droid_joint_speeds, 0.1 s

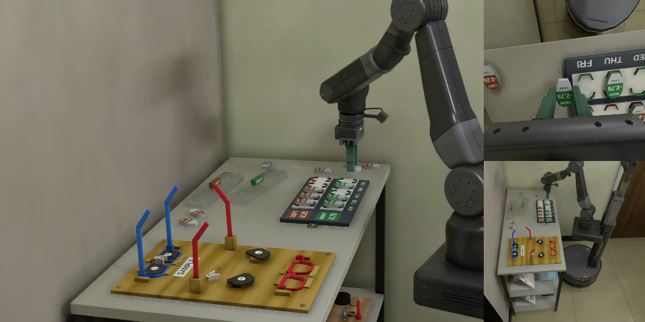R joints 19 32 90 0 59 148, 480 -213 51, 0 0 -100, -24 97 0, 27. Torso joints 453. Base. Camera -450 1749 720, 53 -80 -29, -84 -54 -4

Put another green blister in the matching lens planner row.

[-0.21, -0.08, 0.18, 0.00, -0.11, 0.14, 0.79, 0.000, 0.000, 0.000, 0.00]
